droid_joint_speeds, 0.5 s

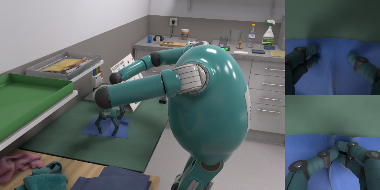R joints 75 43 -75 88 -105 78 57, 481 -130 16, -1 -1 -100, -100 -9 1, 0, tips 0 1 140, 12 12 144, -12 9 145. L joints 79 34 -79 89 -105 77 81, 454 51 17, 0 0 -100, 99 15 0, 51, tips 0 35 146, 12 -32 146, -12 -33 146. Torso joints 470. Base. Camera -131 1350 776, 27 -89 -36, -95 -31 3

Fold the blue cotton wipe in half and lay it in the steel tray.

[0.00, 0.00, 0.00, 0.00, 0.00, 0.00, 0.00, 1.00, 0.000, 0.000, 0.000, 0.000, 0.000, 0.000, 0.000, 0.000, 0.000, 0.00, 0.00, 0.00, 0.00, 0.00, 0.00, 0.00, 0.74, 0.000, -0.004, 0.000, 0.000, 0.012, 0.000, 0.000, 0.011, 0.000, 0.000, 0.000, 0.000, 0.000]
